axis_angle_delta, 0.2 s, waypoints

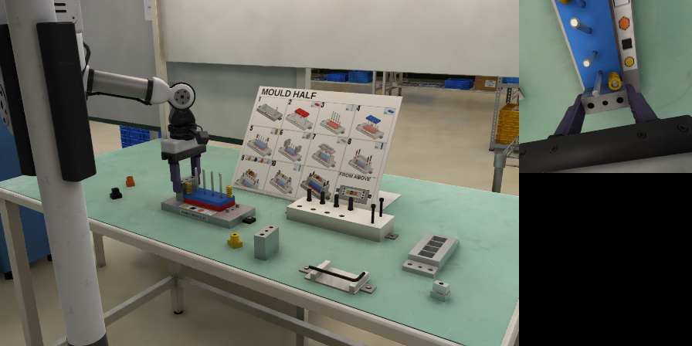R 697 65 58, 0 -1 -100, -98 18 0, 58. Base. Camera -283 -599 452, 86 41 -30, 42 -91 -2

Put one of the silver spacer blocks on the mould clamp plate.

position: 0.0 0.0 -0.1; rotation: -0.83 -0.56 0.00 0.2; gripper: 7.3
base: 0.0 0.0 0.0
